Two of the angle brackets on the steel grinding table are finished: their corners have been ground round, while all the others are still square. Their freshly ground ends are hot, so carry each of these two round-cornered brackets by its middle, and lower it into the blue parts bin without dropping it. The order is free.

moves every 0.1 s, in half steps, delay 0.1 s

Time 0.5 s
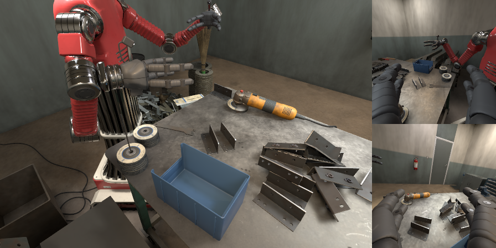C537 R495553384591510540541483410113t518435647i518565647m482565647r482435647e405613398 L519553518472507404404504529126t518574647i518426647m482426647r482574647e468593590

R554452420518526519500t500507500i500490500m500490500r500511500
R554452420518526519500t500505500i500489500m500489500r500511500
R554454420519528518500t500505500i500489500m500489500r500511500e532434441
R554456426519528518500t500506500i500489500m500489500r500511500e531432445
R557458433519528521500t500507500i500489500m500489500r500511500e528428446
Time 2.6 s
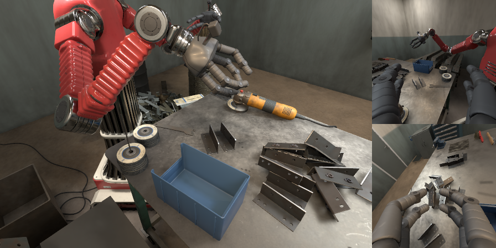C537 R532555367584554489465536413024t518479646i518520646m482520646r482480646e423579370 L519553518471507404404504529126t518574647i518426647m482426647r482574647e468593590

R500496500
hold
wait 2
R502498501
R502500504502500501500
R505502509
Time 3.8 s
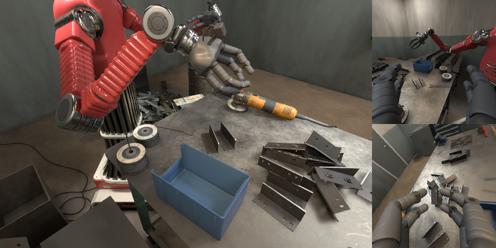C537 R536557373582556492465539415025t518479646i518520646m482520646r482480646e426577369 L519553518472507404404504529126t518574647i518426647m482426647r482574647e468593590

R521518547511500506500e516490500
R520522552512500507500e514490498
R519526556512500507500e516490500
R518528558512500510500e518484499
R517532559514502511500e518482499
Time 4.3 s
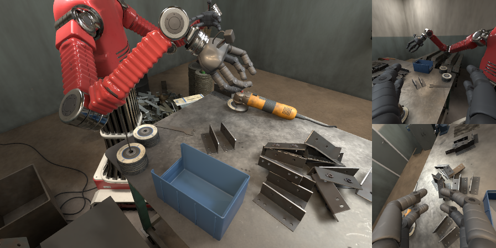C537 R540562385579561497462545419025t518479646i518520646m482520646r482480646e430575369 L519553518472507404404504529126t518574647i518426647m482426647r482574647e468593590

R514536560514504511500e518480499
R511540560513506513500e518482499
R508544557514506514500e520480498
R504546552514508514500e517478498
R498548547512510514500e514478498
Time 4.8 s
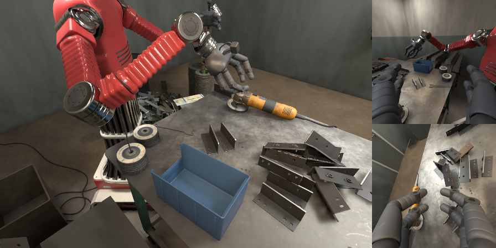C537 R543573401572570502454550427025t518479646i518520646m482520646r482480646e435570369 L519553518472507404404504529126t518574647i518426647m482426647r482574647e468593590

R494550546510512516500e517474498
R490552541510512516500e514480498
R489554532510514516500e514478498
R486554527509516517500e512476497
R481554521507518516500e510476498
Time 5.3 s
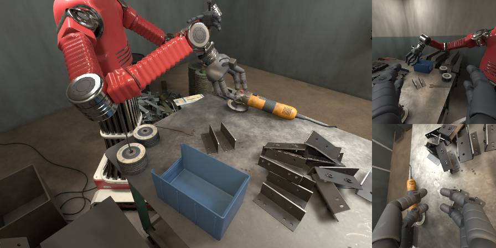C537 R541589412561580501438548439025t518479646i518520646m482520646r482480646e440563369 L519553518472507404404504529126t518574647i518426647m482426647r482574647e469593590

R479554517506518515500e507480498
R477554510506518515500e505478497
R476552504506520515500e505478497
R474548500504520514500e505478497
R473546496503520512500e504484498
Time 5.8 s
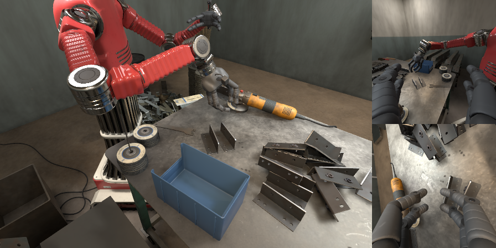C537 R536602415550586497424543452025t518479646i518520646m482520646r482480646e441558368 L519553518471507404404504529126t518574647i518426647m482426647r482574647e468593590

R472542493501518511500e503484497
R473538492501518511500e503482497
R475534490500518510500e501488498
R479530488501516508500e501488498
R480526489499514507500e500490497
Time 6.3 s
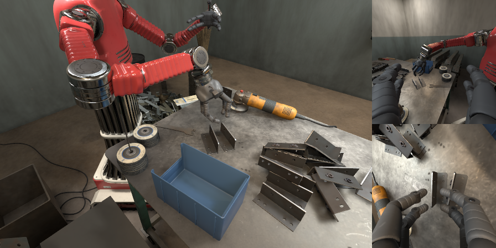C537 R528614413539591489412534468025t518479646i518520646m482520646r482480646e442553367 L519553518471507404404504529126t518574647i518426647m482426647r482574647e468593590

R483520489501512506500e500490497
R483516492501510506500e498494499
R488512493500508503500e498496499
R491508495500504503500e500496500
hold
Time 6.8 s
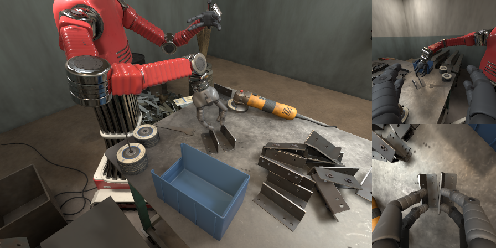C537 R524619410535593486408531476025t518479646i518520646m482520646r482480646e441552367 L519553518471507404404504529126t518574647i518426647m482426647r482574647e468593590

R498500499
hold
hold
R500500500500502500500
R499514502
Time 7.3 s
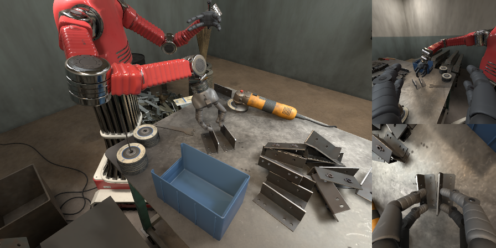C537 R524620410534593486408530476025t518479646i518520646m482520646r482480646e441552367 L519553518471507404404504529126t518574647i518426647m482426647r482574647e468593590

R499532502
R499550502
R500558500i500499500m500499500r500501500
R500552500t500504500i500496500m500496500r500504500
R500536500498500499500
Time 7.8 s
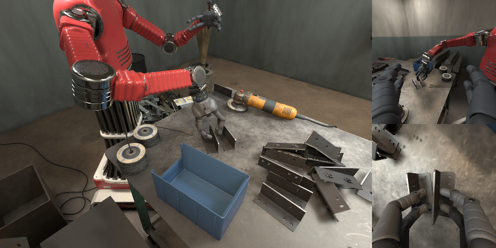C537 R524632410533593486407530477023t518480646i518519646m482519646r482481646e442556368 L519553518472507404404504529126t518574647i518426647m482426647r482574647e468593590

R500516500i500496500m500496500r500504500
Rt500504500i500496500m500496500r500504500
Ri500496500m500496500r500499500
Rt500504500i500496500m500496500
Rt500499500i500496500m500496500r500498500
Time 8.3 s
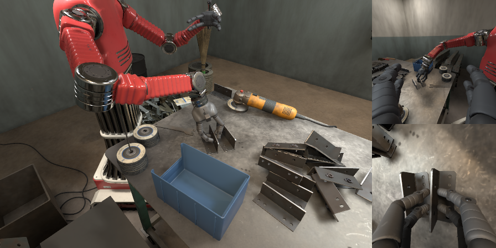C537 R524634410534593486408530477012t518485646i518514646m482514646r482484646e443557369 L519553518471507404404504529126t518574647i518426647m482426647r482574647e468593590

Ri500496500m500496500
Ri500496500m500496500
Ri500496500m500496500
Ri500495500m500495500
Rt500505498i500492496m500492496r500508497
R500496500t500516493i500478487m500478487r500524489
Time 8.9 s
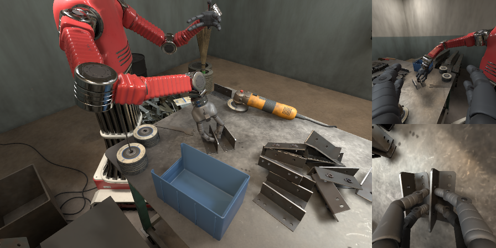C537 R524634410534593485407530477008t518484646i518508647m482508647r482482646e442557369 L519553518471507404404504529126t518574647i518426647m482426647r482574647e468593590

R500480500t500526487i500467477m500467477r500536480
R500460497t500526486i500467476m500467476r500538477
R499432489i500468477m500467476
R498414480m500468478r500530481
R495402465
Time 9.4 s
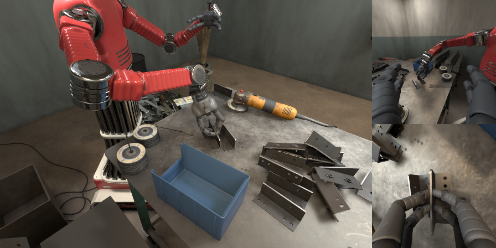C537 R523625409534593485408530477000t517489644i518503644m482504644r482490644e441555368 L519553518471507404404504529126t518574647i518426647m482426647r482574647e468593590

R492406453500498500500
R490416438
R489422427500498500500
R489432417500498500500
R489444412500496500500
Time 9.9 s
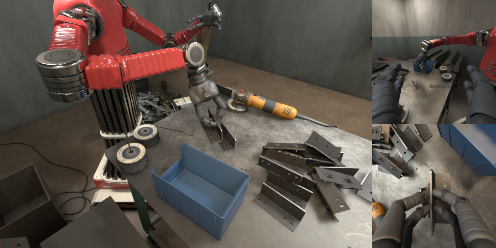C537 R521604394534593486408530476000t517489644i518503644m482504644r482490644e431546362 L519553518471507404404504529126t518574647i518426647m482426647r482574647e468593589

R488456403
R487468405500498500500
R486478399499498502500
R486486399
R486492396500498500500
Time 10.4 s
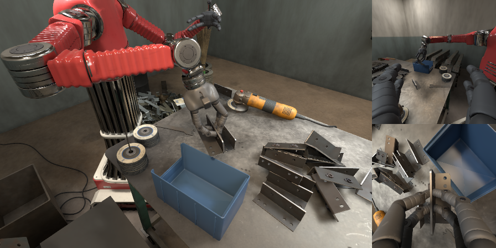C537 R518596369534593487408530473000t517489644i518503644m482504644r482490644e419541358 L519553517471507404404504529126t518574647i518426647m482426647r482574647e468593589

R484496398500498500500
R485496401
R487496410498498499500
R491498428
R493498451
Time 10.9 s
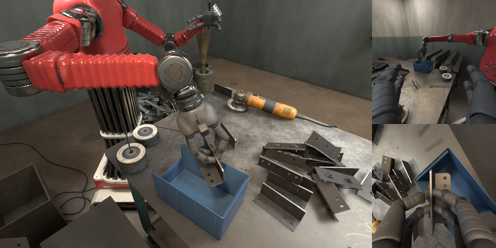C537 R515596344535593487409530471000t517489644i518503644m482504644r482490644e413539357 L519553517472507404404504529126t518574647i518426647m482426647r482574647e468593590

R498496478500500500500
hold
Rt503523487i499469478m499469478r499529482
R499494502
hold
Rt502523486i499469477m499469478r499529482
Ri499469477m499469478r499529482
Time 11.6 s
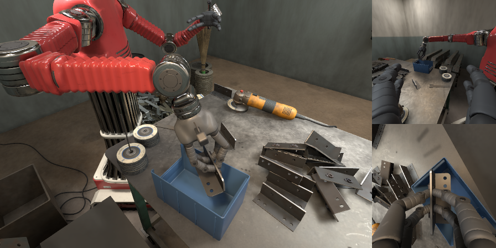C537 R514596339535593488409530471000t517489644i518503644m482504644r482490644e412539357 L519553517471507404404504529126t518574647i518426647m482426647r482574647e468593590

R499494502i499469477m499469478r499529482
Ri499469477m499469478r499529482
Ri499469477m499469478r499529482
Ri499469477m499469478r499529482
Ri499469477m499469478r498529482
R499506502496502499500i499469477m499469478r498529482
R499522502487510497500i499469477m499469478r498529482
R497542503483512496500i499469477m498469478r498529482
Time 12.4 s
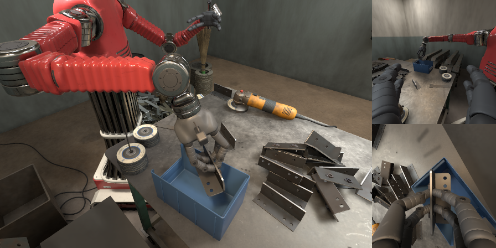C537 R514596339535593486409530472000t517489644i518503644m482504644r482490644e412539357 L519553517471507404404504529126t518574647i518426647m482426647r482574647e468593590

R497556503487510497500i498469477m498469478r498529482
R499572502493506499500i498469477m498469478r498529482
R500588500i498469477m498469478r498529482
R500594500i498469476m498469478r498529482
R498584499i498469476m498469478r498529482
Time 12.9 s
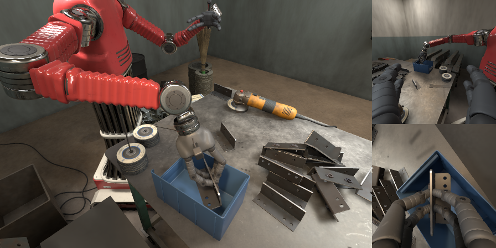C537 R514614339535590475407529475000t517489644i518503644m482504644r482490644e414542357 L519553517471507404404504529126t518574647i518426647m482426647r482574647e468593590

R497566500i498469476m498469478r498529482
R497546500i498469476m498469478r498529482e514504501
R502530501i498469476m498469478r498529482e513504503
R506522502i498469477m498469479r498529483e513506503
R505522504t501512494i499483490m499483491r499516493
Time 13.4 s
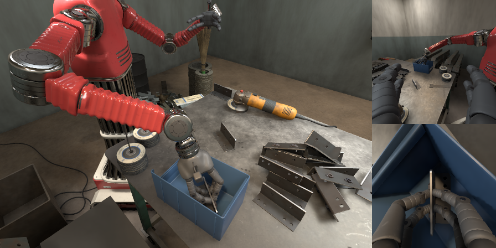C537 R514630339535590475408529475000t517489644i518503644m482504644r482490644e418545358 L519553517472507404404504529126t518574647i518426647m482426647r482574647e468593590

Rt500501500i500500501m500499500r500501500
Rt500501500i500501501m500500501r500500499
Rt500501499i500502500m500501500r500500499
R497498500t501501499
Rt501501499i500502500m500501499r500500499
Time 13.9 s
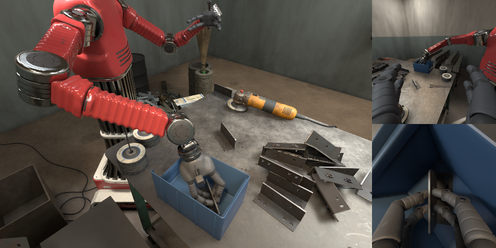C537 R515633340535590475407529475002t516486645i518504644m482506645r482487646e420546359 L519553518471507404404504529126t518574647i518426647m482426647r482574647e468593590

Rt501497499i500506500m500505499r500496499
Rt501492501i500513502m500514501r500492500
Rt502489501i500514502m500515502r500490501
Rt502491502i500511502m500510502
Rt501497501i500507501r500498501
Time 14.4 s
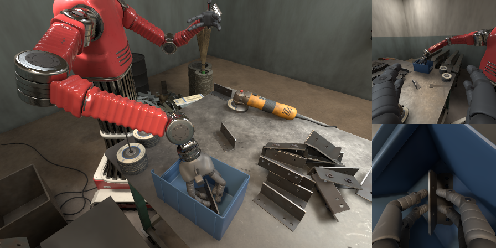C537 R515633340535590475407529475023t518477646i518516646m482519645r482479646e419546359 L519553518471507404404504529126t518574647i518426647m482426647r482574647e468593590

Rt500502501m500501501
Rt500504500
hold
hold
hold
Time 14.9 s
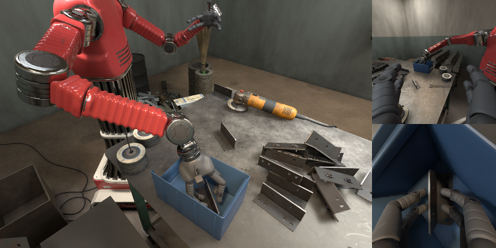C537 R515633340535590475407529475026t519479646i518521646m482521647r482478646e419546359 L519553518471507404404504529126t518574647i518426647m482426647r482574647e468593590

hold
R500482500
R500462500
R502436501
R503416505t500501500i500499500r500501500
R505408519t500503499i500496499m500495499r500504499
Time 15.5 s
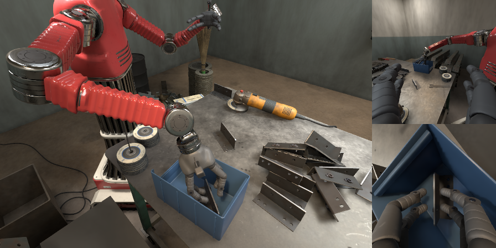C537 R515622340535590475407529475026t519479646i518521646m482521647r482478646e416543358 L519553518471507404404504529126t518574647i518426647m482426647r482574647e468593589

R511410537500498503500t500501500i500499500m500499500r500501500
R521424560498498506500
R527448581497498510500
R532470595496498512500
R533486596497498510500m500501500
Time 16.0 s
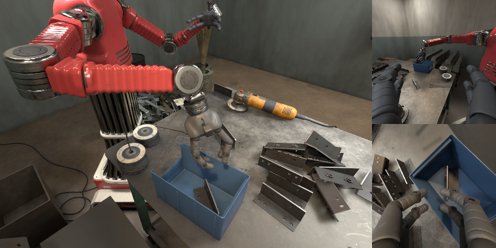C537 R520605357530592474406523473024t519480646i518520646m482520646r482480646e422543359 L519553518471507404404504529126t518574647i518426647m482426647r482574647e468593589

R532498600497498510500
R534502602497498510500e578512527
R534504602497498510500e582510532
R534504599497498510500e581510537
R531510602497498510500
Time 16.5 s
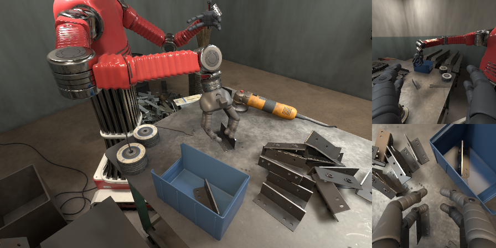C537 R528606383522593471405513471024t519480646i518520646m482520646r482480646e441546366 L519553518472507404404504529126t518574647i518426647m482426647r482574647e468593590

R532512600497498510500
R532516600497498510500
R532520597497498510500
R528530589497498510500
R524538578497498510500
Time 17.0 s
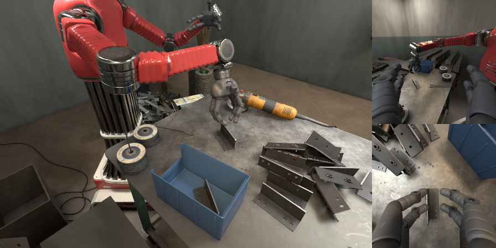C537 R536610406514594469405504470024t519480646i518520646m482520646r482480646e457549377 L519553518472507404404504529126t518574647i518426647m482426647r482574647e468593590

R517540549
R508536525500500503500
R502522507
hold
hold
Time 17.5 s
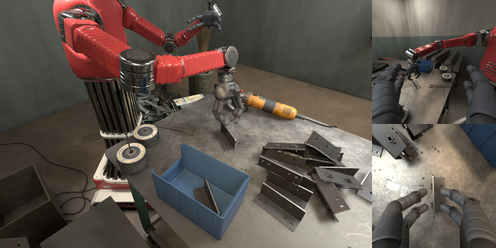C537 R539619415510594468405500469024t519480646i518520646m482520646r482480646e466554386 L519553517472507404404504529126t518574647i518426647m482426647r482574647e469593590

hold
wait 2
R499516502
R500534500
R500556500
R502562501t500501500i500499500m500499500r500501500
